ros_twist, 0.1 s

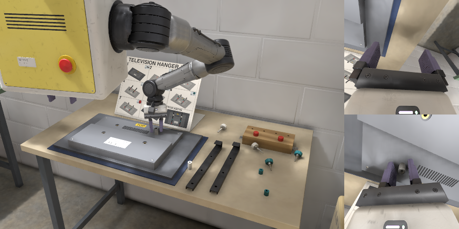R 389 -133 866, -27 -10 -96, -34 94 0, 30. L 400 299 959, 0 0 -100, 0 100 0, 94. Base. Camera -749 -486 1531, 87 22 -45, 24 -97 -1

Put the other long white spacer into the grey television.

right_twist: {linear: {x: -0.011, y: -0.014, z: 0.095}, angular: {x: 0.00, y: 0.00, z: 0.04}}
right_gripper: {position: 0.036}
left_twist: {linear: {x: 0.000, y: 0.000, z: 0.000}, angular: {x: 0.00, y: 0.00, z: 0.00}}
left_gripper: {position: 0.094}
cmd_vel: {linear: {x: 0.000, y: 0.000}, angular: {z: 0.00}}
